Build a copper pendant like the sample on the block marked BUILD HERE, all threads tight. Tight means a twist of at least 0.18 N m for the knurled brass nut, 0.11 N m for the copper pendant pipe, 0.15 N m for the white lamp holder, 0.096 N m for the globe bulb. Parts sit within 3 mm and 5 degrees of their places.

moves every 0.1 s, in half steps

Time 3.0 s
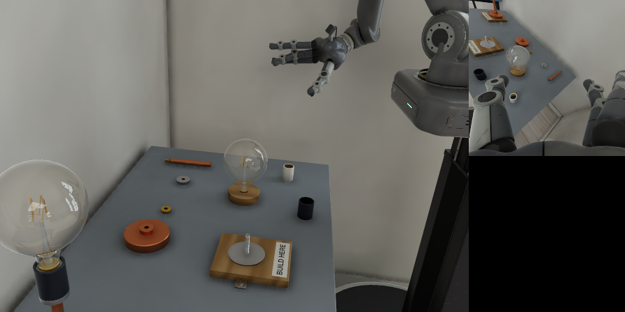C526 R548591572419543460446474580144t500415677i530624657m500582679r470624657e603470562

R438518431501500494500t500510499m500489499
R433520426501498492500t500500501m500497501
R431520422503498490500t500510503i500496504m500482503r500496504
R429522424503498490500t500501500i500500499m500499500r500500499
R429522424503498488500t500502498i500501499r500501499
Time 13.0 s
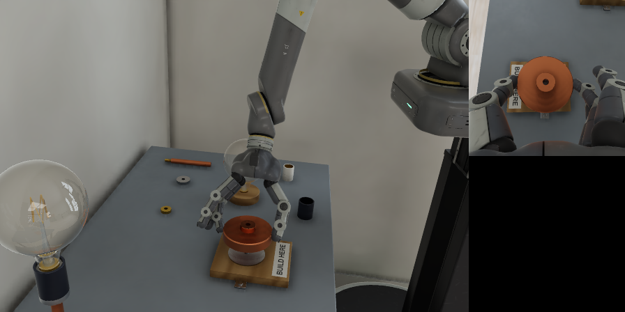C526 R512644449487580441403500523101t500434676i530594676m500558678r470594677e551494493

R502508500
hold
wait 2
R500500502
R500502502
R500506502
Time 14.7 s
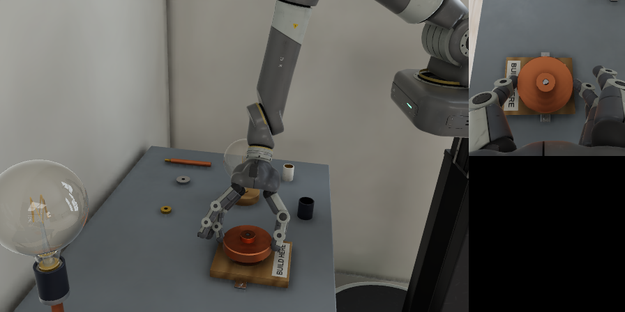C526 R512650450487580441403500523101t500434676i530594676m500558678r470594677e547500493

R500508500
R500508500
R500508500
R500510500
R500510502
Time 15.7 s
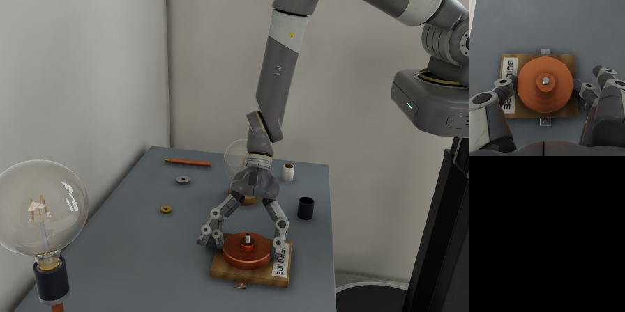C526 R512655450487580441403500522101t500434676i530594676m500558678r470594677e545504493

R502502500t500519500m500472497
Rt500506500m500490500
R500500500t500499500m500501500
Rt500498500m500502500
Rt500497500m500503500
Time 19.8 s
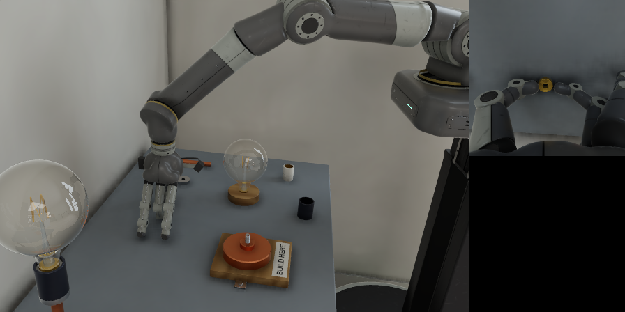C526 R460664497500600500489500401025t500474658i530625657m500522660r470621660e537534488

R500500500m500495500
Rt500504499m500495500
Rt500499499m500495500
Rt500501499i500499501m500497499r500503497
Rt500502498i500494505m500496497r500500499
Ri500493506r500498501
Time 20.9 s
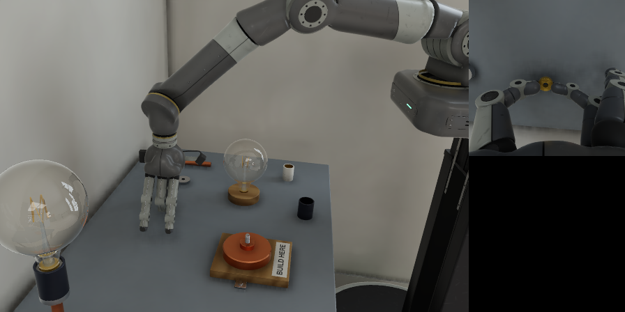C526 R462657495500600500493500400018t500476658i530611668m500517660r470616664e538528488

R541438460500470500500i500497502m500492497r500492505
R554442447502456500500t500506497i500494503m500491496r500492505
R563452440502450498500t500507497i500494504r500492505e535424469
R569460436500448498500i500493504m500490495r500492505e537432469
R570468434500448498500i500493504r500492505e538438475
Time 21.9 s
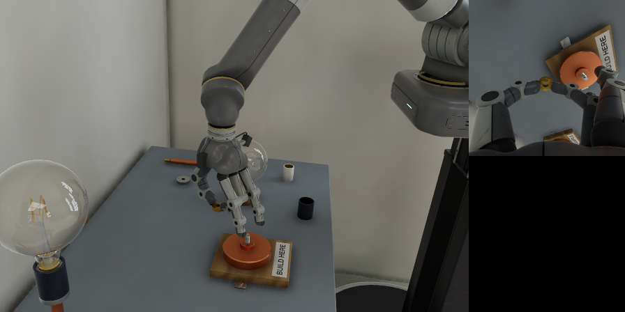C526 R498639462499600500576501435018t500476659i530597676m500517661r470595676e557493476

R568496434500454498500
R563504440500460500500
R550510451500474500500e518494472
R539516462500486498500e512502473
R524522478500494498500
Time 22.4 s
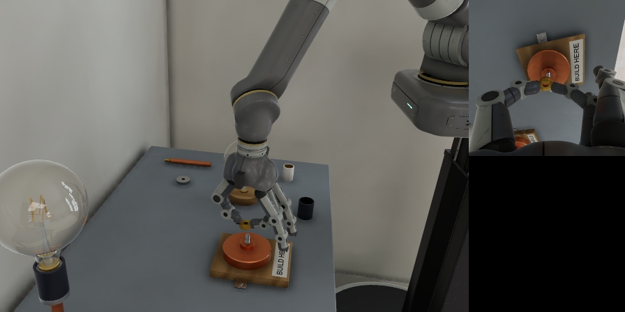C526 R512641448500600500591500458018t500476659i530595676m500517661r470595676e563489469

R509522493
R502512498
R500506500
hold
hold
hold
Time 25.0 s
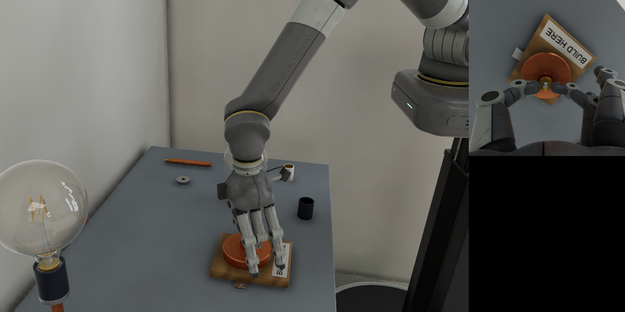C526 R512649448506600502528500404018t500476658i530595676m500517660r470595676e563499458

R496506500500608500500e512514473
R496504502500608500500
R496504502500608500500
R498506502498608500500e514512473
R498506504498608500500
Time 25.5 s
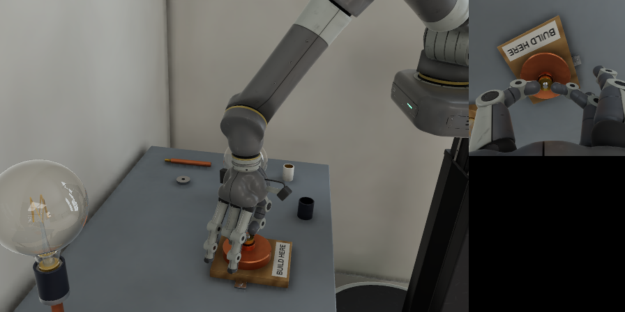C526 R512649448505600496432500426018t500476658i530595676m500517660r470595676e568501451

R500504504500608500500
R500504504500608500500e525512466
R500506504500608500500
R502506504500608500500
R502506504500608502500e534522457
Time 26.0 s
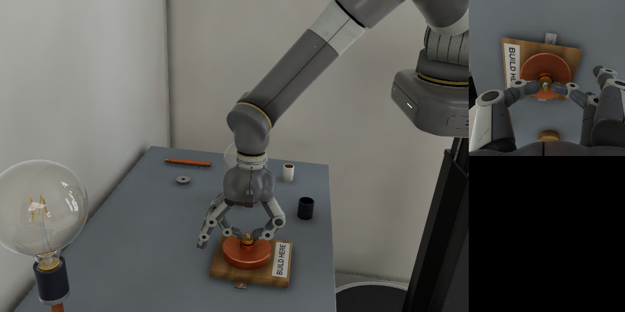C526 R512649449499600493402501520018t500476658i530595676m500517660r470595676e574505442

R502506502500608502500
R504506502500606502500e540532452
R504506502500604500500e544540450
R504506502500600500500e548550448
R504504500502596500500
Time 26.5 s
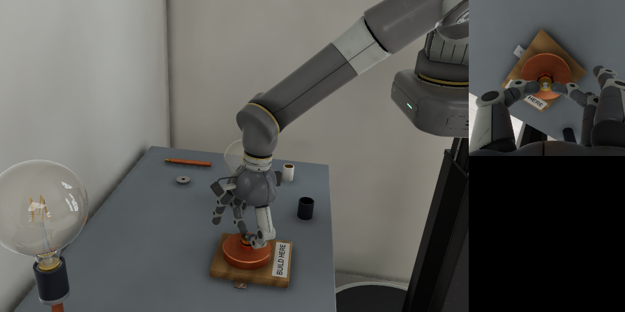C526 R512649449494600497462501593018t500476658i530595676m500517660r470595676e586513430

R504506500502594500500
R504506500500594502500e539546464
R504506498500594502500
R502506498500594500500
R502504498500594500500
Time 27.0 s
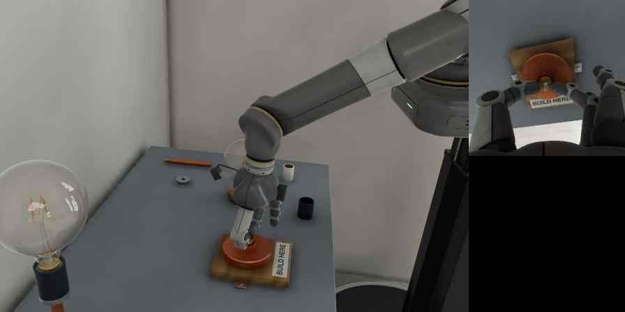C526 R513649449493600503549501587018t500476659i530595676m500517660r470595676e595524422

R502504498502594500500e522552480
R502506496502592500500t500512494m500482489
R502506498500572500500t500505498m500491496
R500506498500544500500t500499500m500500501
R500506498500520500500t500498500m500502500
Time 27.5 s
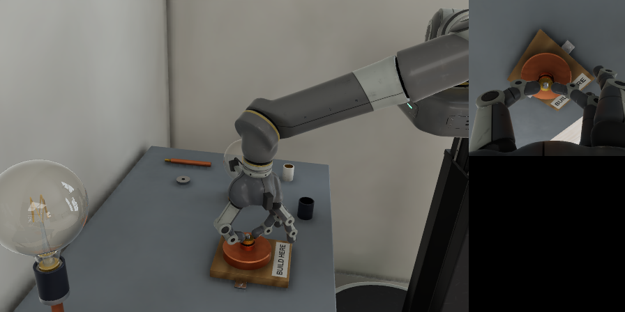C526 R513649448496600507591501541018t500476658i530595676m500518660r470595676e599534418

R502504498500506500500t500496500m500503500
R500504500t500495500m500505500
R500502502t500494500i500511495m500509500r500511495
Rt500497500i500517491m500507500r500520489
Rt500499500i500521488m500504500r500520488
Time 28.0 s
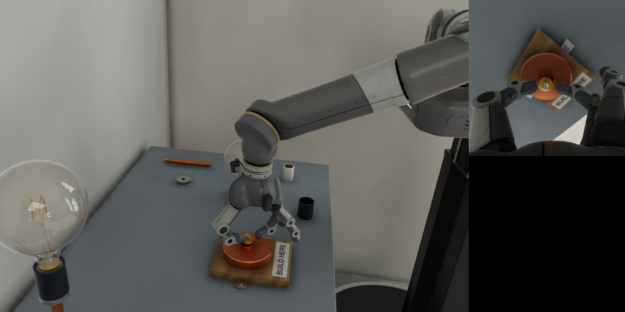C526 R513650448496600506592501540033t500470658i530607670m500526660r470609669e599534418

R500500500500488500500i500518488r500516489
R500500502500452498500t500501500i500512490r500511491e494484505
R500500504500420498500i500507494r500507494
R498500504498408498500i500504496r500504496
R498500502498406498500r500503498e478458518
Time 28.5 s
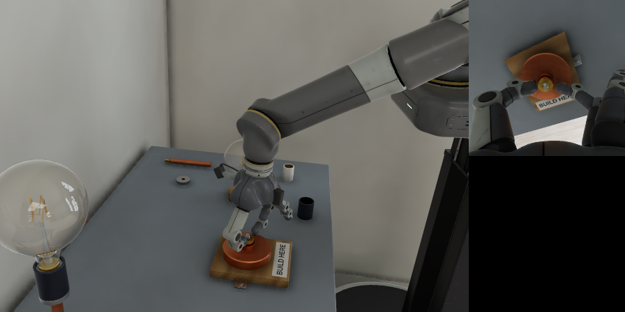C526 R513650449495600503552500585032t500471658i530622660m500527660r470623658e596528421

R498500502500406500500
R500500502500406500500i500505496e463444533
R498500502500406498500e439418560
R496500502500402498500i500504497e437426564
R496498498500398498500
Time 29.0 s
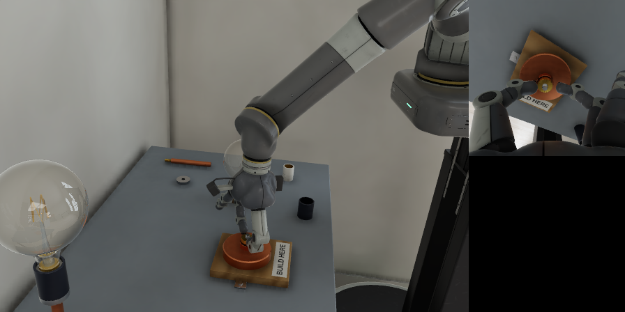C526 R512651449495600498462500593032t500471658i530626656m500527660r470625657e583511432

R498498498502394498500
R498500498502392498500
R498500500502392498500
R498500500502394500500
R500500498502394500500e471484539
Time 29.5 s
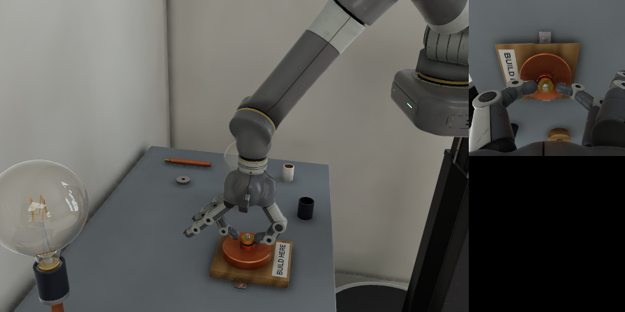C526 R512651448499600497401499514032t500471658i530624658m500527660r470625657e573503444

R500500498502394498500
R500500498502392498500
R500500498500392500500e477488534
R502502498500392500500
R502502498502394500500
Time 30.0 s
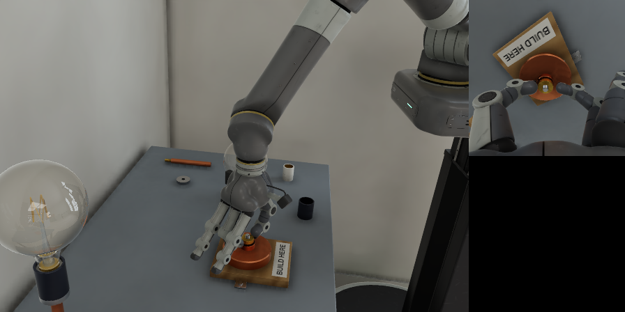C526 R512651448502600499439500421032t500471658i530624658m500527660r470625657e566500454

R500500500502394502500
R502500500500394502500
R504500500500392502500
R502500502500392500500t500505500m500495500e483494534
R502500502500394500500
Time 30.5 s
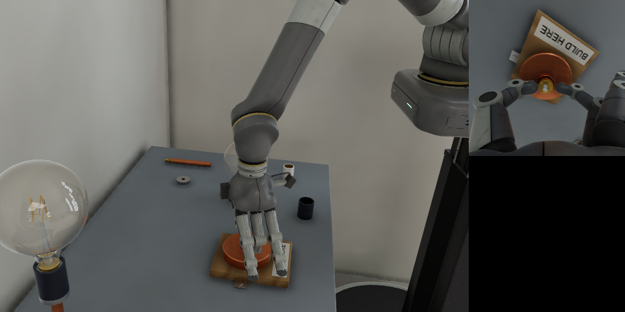C526 R512651448501600501537500407028t500473658i530624658m500524660r470625657e560497464

R502500500500404502500m500495500
R500500500500438502500t500499500m500495500
R500500498500470500500m500495500
Rt500502498i500500499m500496498
Rt500508496i500497503m500490494r500496503
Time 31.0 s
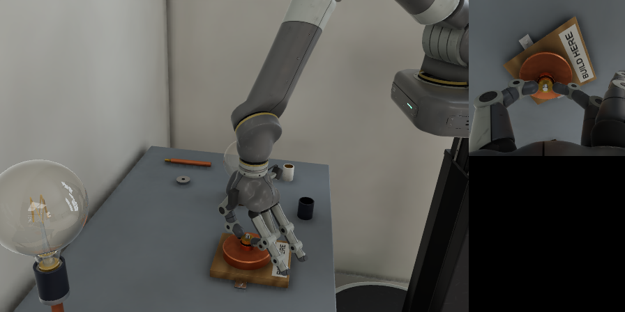C526 R513651448500600501572501430023t500473658i530622659m500520660r470624657e558496469

R500500500500508500500t500509496i500493506m500489494r500492507
R500500500500528500500t500507498i500491507m500492497r500489509
R500500500498564500500t500507497i500491507m500491496r500492506
R500500500498594500500t500508497i500492506m500489495r500494505
R500500500500606500500t500509496i500494504m500487494r500496503e522506456
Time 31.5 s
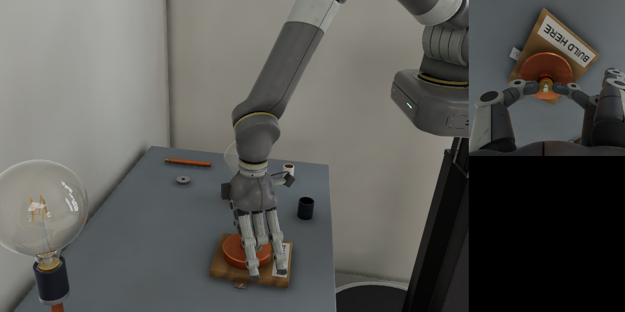C526 R512651448500600500524500403020t500475658i530611668m500519659r470611668e560497466

R500502498500608500500t500510496m500485493r500497502
R500502498500608500500t500511495m500484491
R500500500500606500500i500497502m500483491e524512456
R500502500500606500500i500496502r500499501
R500502500500606500500r500498501
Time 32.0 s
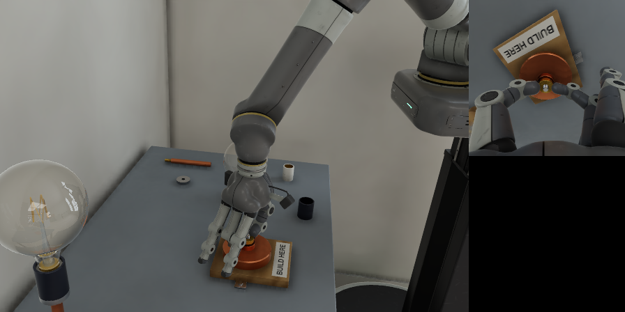C526 R512651448500600500429500430020t500476657i530604672m500519659r470609670e567499454

R500500500498606500500i500497501r500499500e526518456
R500502500500606500500i500496502
R500502500500606500500i500495503
R500502500500606502500
R502502500500606502500
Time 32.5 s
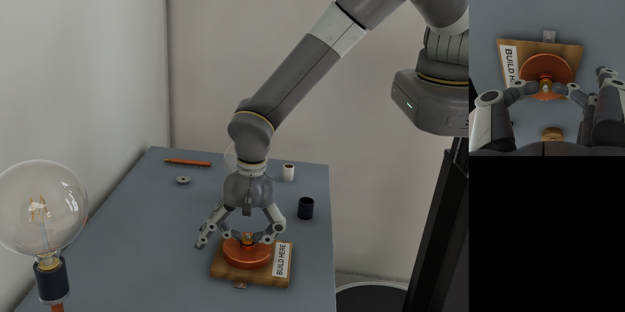C526 R512651448500600500403500525019t500476657i530599675m500519660r470602674e574505442

R502502500500606500500e530532457
R502502500500606500500
R502502500500606500500
R502502500500606500500
R502502500502606500500e531540463
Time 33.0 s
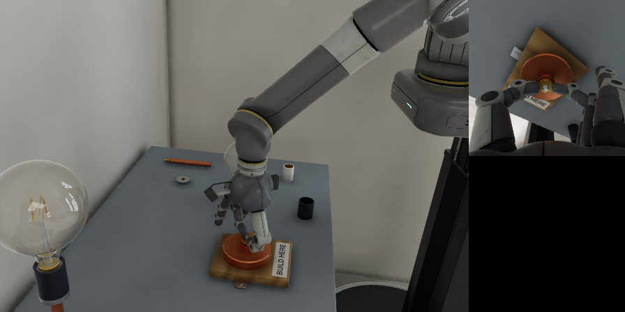C526 R512651449500600500472500596019t500476657i530598675m500519660r470602674e582513432

R502502500502606500500
R502502500500606500500
R502502500500606500500e528540471
R502502500500604500500
R502502498500602500500
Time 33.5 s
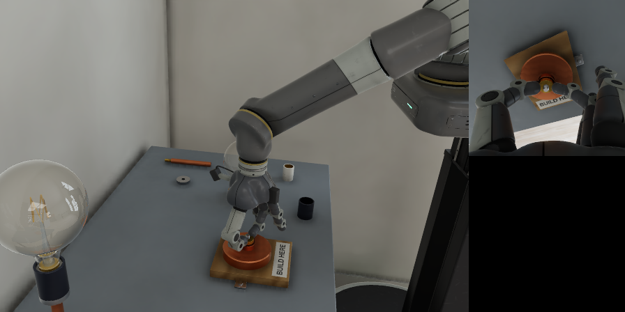C526 R513651448500600500567501574019t500477657i530598675m500519660r470602674e589524424

R502502498500594500500t500507496m500487493r500505497
R502502498502566500500t500502499m500496498r500502499e519530484
R502502498502534500500t500499500m500501500r500501500
R502502500500512500500t500498500m500502500r500499500
Rt500496500m500503500
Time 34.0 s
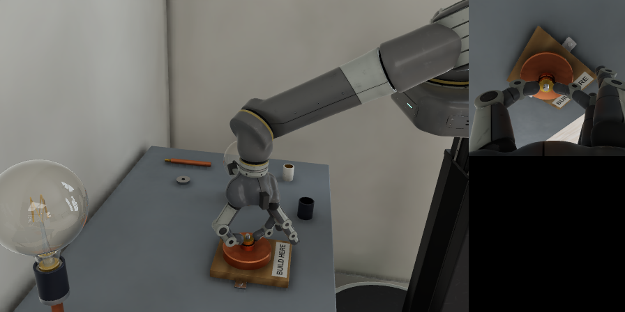C526 R513651448499600500592501539023t500475657i530598675m500521660r470601674e593530421

Rt500495500i500502499m500505500r500499500
Rt500495501i500514492m500505500r500511493
Rt500497501i500515491r500516489
Rt500500501i500512492r500516489
R500500502t500501500i500506495r500513490
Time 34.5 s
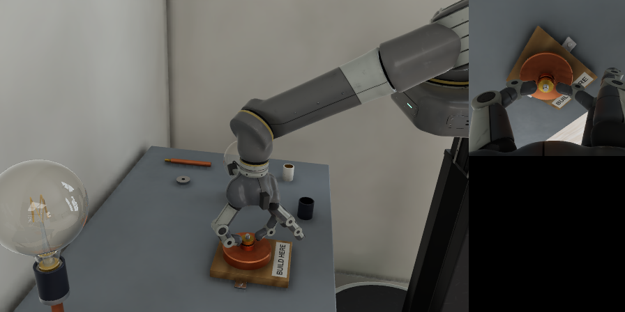C526 R513651448500600500592500540033t500470658i530612668m500526660r470617664e593530421

R500500502i500513490r500509493
Ri500514489r500506495
hold
Ri500505495
hold
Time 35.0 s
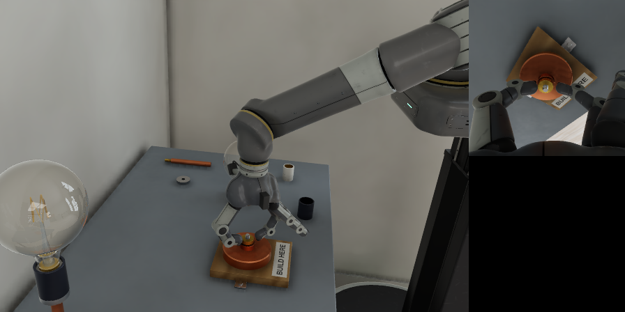C526 R513651448500600500592500540032t500471658i530624658m500526660r470625657e593530421

R500500502500472500500
R498500502500430500500
R498500502500404500500e478470518
R498498502500398498500
R500498500502396500500
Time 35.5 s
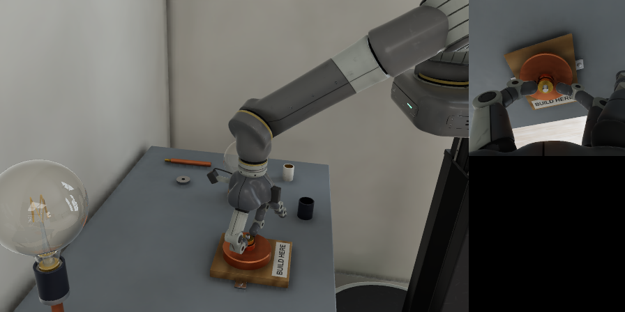C526 R512651449500600500540500592032t500471658i530624657m500526660r470625657e588523425

R498498500500394500500
R498500500500392500500e474466526
R496500500500392500500
R500500500500392500500
R500498500500392500500
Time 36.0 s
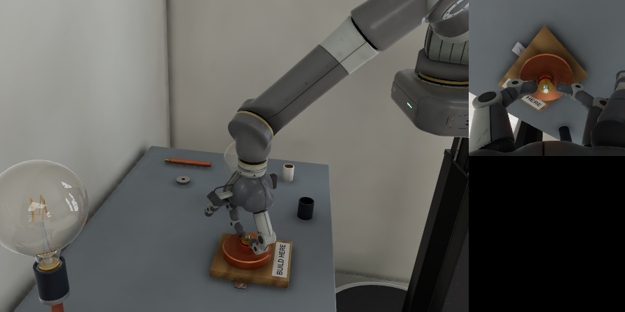C526 R512652449500600500441500580032t500471658i530624657m500526660r470625657e581513433

R498498500500394500500e475470534
R498498498500392500500
R500500498500392500500
R500500500502392500500
R500500500502394500500e475480536
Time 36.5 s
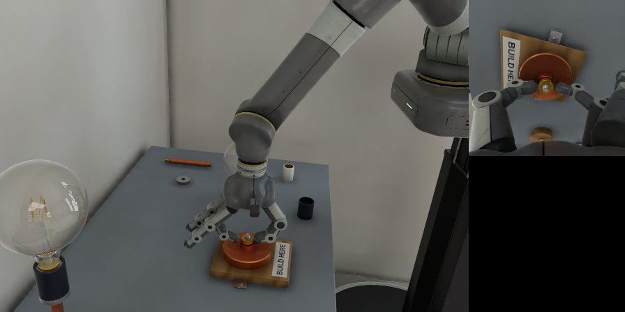C526 R512652448499600500401500489032t500471658i530624657m500526660r470625657e573504444

R500498498500394498500
R502498498500392498500
R500500500500392500500
R502500500500394500500e477488536
R502500500500394500500
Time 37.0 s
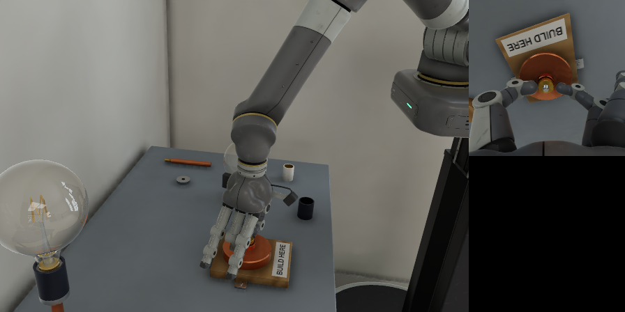C526 R512651448500600500460500408032t500471658i530624657m500526660r470625657e566499455

R502500500500392500500
R502500502500392500500
R502500500500394500500t500505500m500495500
R502500500500394500500e483496534
R500498500500410500500m500495500
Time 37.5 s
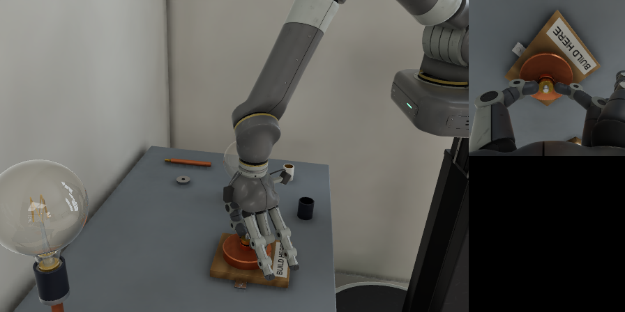C526 R513651448500600500558500418025t500474658i530624657m500523660r470625657e559497466

R500498500500446500500t500498500m500495500
R500500500500476500500m500495500
R502502500502492500500t500503498i500498502m500494497r500499501
R500500502500502500500t500509496i500495505m500489493r500495504
R500500502500510500500i500493506m500490494r500491508
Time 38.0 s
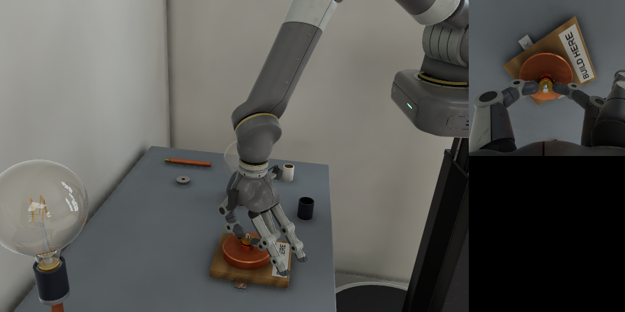C526 R513651448500600500571500429022t500474657i530622659m500520660r470621660e558497469

R500500500500534500500t500506498i500492506m500493496
R500500500500572500500t500506497i500492506m500490495r500492506
R500500500500598500500t500507497i500492506m500489494r500492506
R498500500500606500500t500508497i500492505m500487494r500492505
R498500500498606500500t500508497i500492505m500485493r500493505e521508460
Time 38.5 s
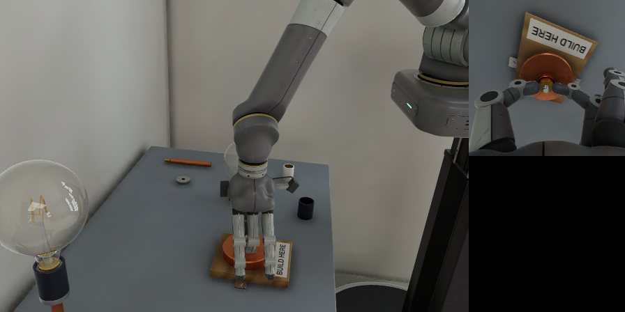C526 R512651448500600500500500400020t500476657i530609669m500519659r470609670e562497462

R498500500498608500500t500509496i500492505m500484492r500495503
R498500500500608500500i500492505r500496502
R498500502500606500500t500512495i500492504m500482491r500499500
R498500502500606500500r500497501
R500502502500606500500i500496502r500495502e526520456
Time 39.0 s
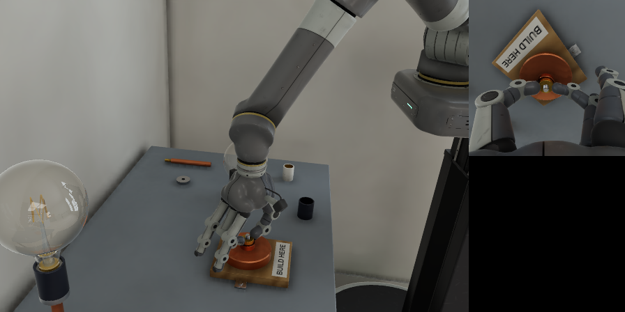C526 R512651448500600500414500450019t500476657i530598675m500519659r470603673e568501451

R500502502500604500500i500496501r500494503
R500502502500606502500i500497501m500481490r500494503
R500502502500606502500r500494502e530528455
R500502502500606500500
R500502502500606500500
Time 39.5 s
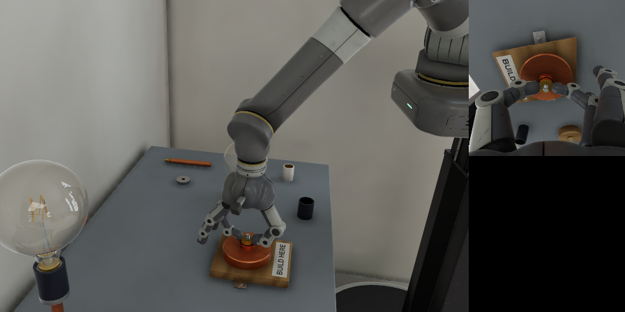C526 R512651448500600500412500548019t500476657i530595676m500519660r470594676e576508439

R500502502500606500500
R502502502500606502500e532536459
R502502502502606502500
R502502502502606500500
R502502502500606500500
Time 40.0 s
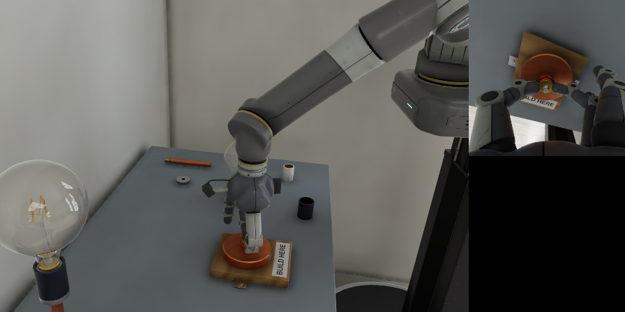C526 R512651449500600500496500600019t500476657i530595676m500519660r470594676e584517429

R502502502500606500500e526540472
R502502502500606500500
R502502500500606500500
R502502500500604500500e524542478
R502502500500588500500t500507497m500488495
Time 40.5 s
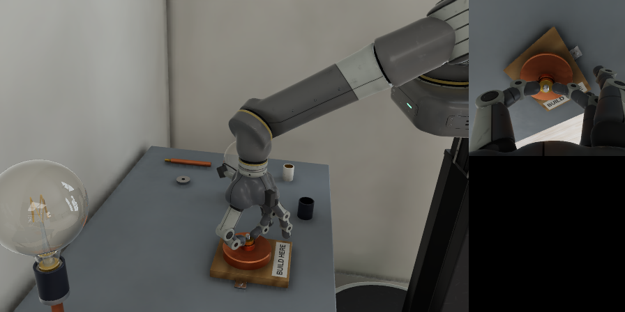C526 R513651448500600500582500557019t500476657i530595676m500519660r470594676e591527423

R502502500502556500500t500501499m500498499
R502502500502528500500t500499500m500501500
R502502500500510500500t500497500m500502500
Rt500496500m500503500
R500502502t500495501i500505497m500506500r500506498
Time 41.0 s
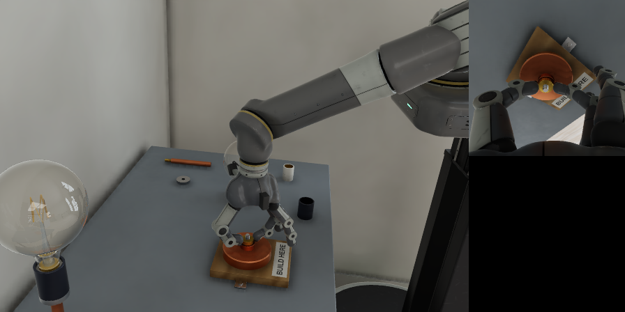C526 R513652448500600500592500540026t500473657i530595676m500522660r470594676e593530421

Rt500495501i500517491r500518491
Rt500498500i500520488r500518490
R500500500500484500500t500501500i500516490r500516490
R500500500500444500500t500501500i500512491r500514490
R498498502500410500500t500501500i500509494r500511491e481468516
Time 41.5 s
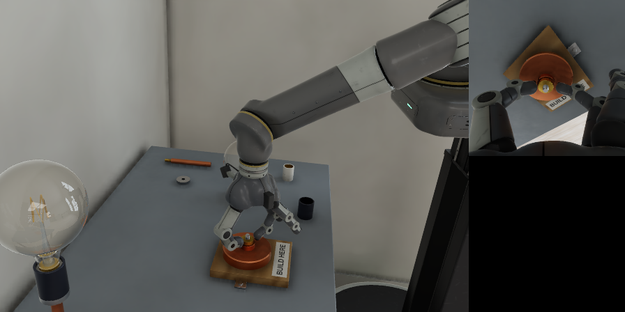C526 R513652448500600500577500564032t500471658i530618662m500526660r470619662e591528422

R498498504500398500500i500507495r500507494
R498500502500396500500i500504497
R498500500500394500500e478464522
R498498500500392500500i500501499r500501499
R500498500502392500500i500501499
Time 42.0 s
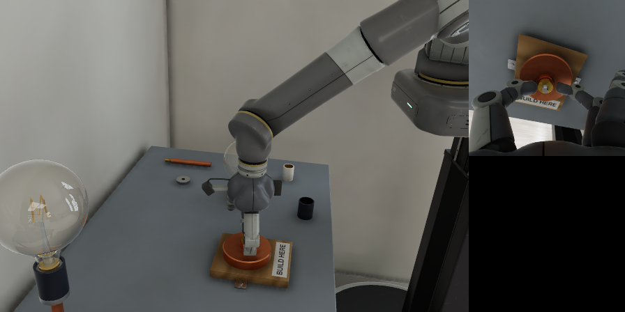C526 R512652449500600500485500599032t500471658i530624658m500526660r470624657e585518428

R498498500500392500500
R498500498500392500500i500502498e473468533
R498500500500394500500
R500500498500392498500
R500498500500392498500
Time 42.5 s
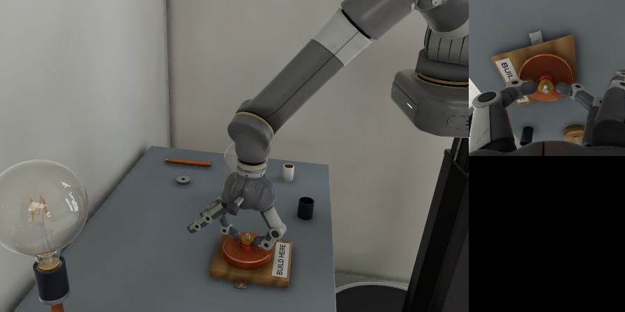C526 R512652448500600500407500536032t500471658i530623659m500526660r470625657e577508438

R500498500500392500500e475474536
R502500498500392500500
R502500498502394500500
R500498500500394500500
R500500500500392500500
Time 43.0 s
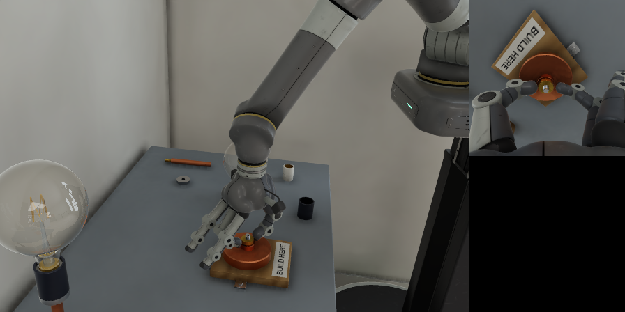C526 R512652448500600500422500438032t500471658i530623659m500526660r470625657e569501449

R500500500500394500500e477486538
R502500500500394500500
R502498500500392500500
R502498500502392500500
R502500500502394500500t500505500i500502498m500495500
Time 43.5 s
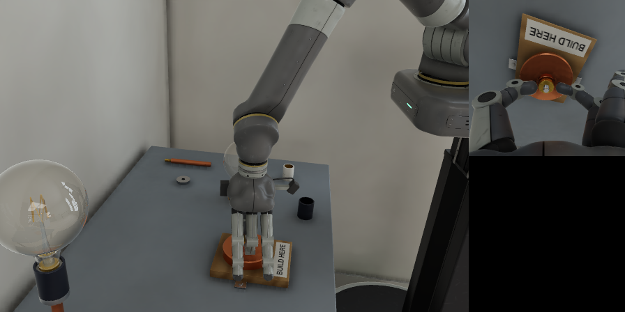C526 R513652448500600500516501401032t500471658i530623659m500526660r470625657e562498461

R502500500500394500500e479496538
R502500502500402498500m500495500
R502500500500434498500t500498500m500495500
R500500498500468500500t500499500m500499499
R500500498500488500500t500504498i500501499m500492496r500496503
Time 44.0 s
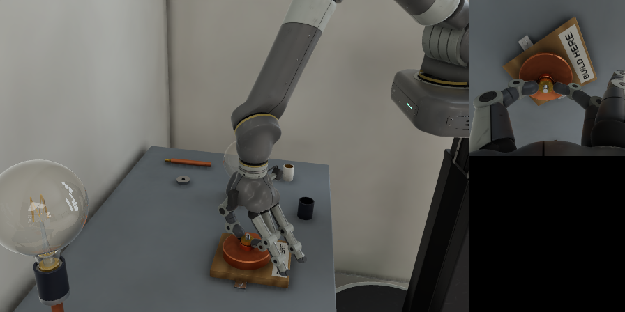C526 R513652448500600500572500430025t500473658i530622660m500521660r470624657e558497469

Rt500510495i500497502m500486492r500493506
R500500500500510500500t500509496i500493506m500488494r500492506
R500500500500524500500t500504498i500492506m500494497r500492506
R500500500500556500500t500504498i500494504m500493497r500492506
R498500500500588500500t500506497i500495503m500491496r500492505
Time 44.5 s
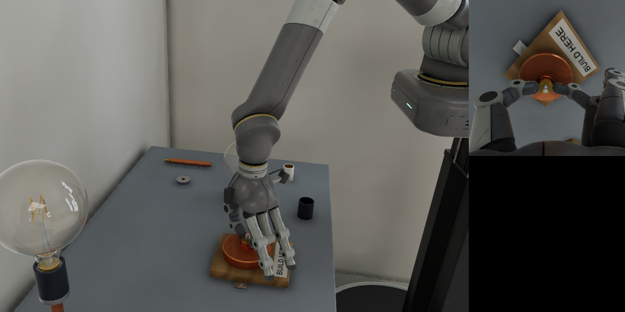C526 R513652448500600500547500412023t500474657i530611668m500520659r470613666e559497467

R498500500500600500500t500507497i500494504m500489495r500492505e521504460
R498500500500600500500t500508497i500493504m500487494r500492505
R498500500500598500500t500509496i500493504m500485493r500492504
R498500502500598500500t500510495m500484492r500492504e523510460
R500500502500598500500t500510495i500495502r500493504
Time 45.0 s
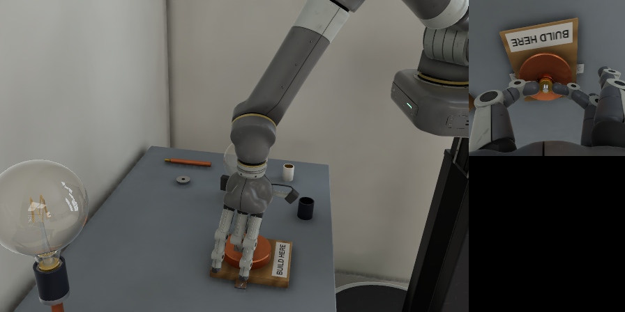C526 R512652448500600500454500411020t500475657i530602673m500519659r470600673e565499456

R500500502500598500500t500512495i500496502m500483492
R500500502500600500500i500496502r500495503
R500502502500600502500i500495502m500482491e526520458
R500502502500598502500
R500502502500598500500
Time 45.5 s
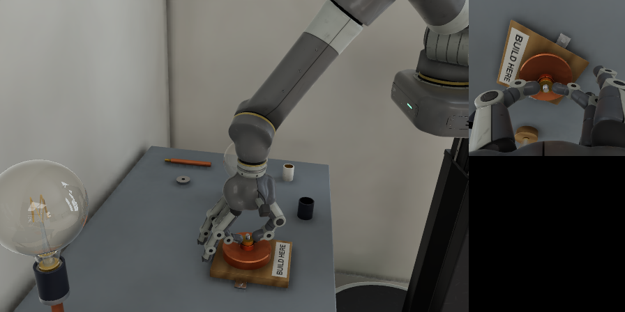C526 R512652448500600500401500487020t500476657i530595676m500519659r470595676e572503446

R500502502500598500500e526528458
R500502502500598500500
R500502502500598500500
R500502502500600500500
R502502502502600500500e531536461
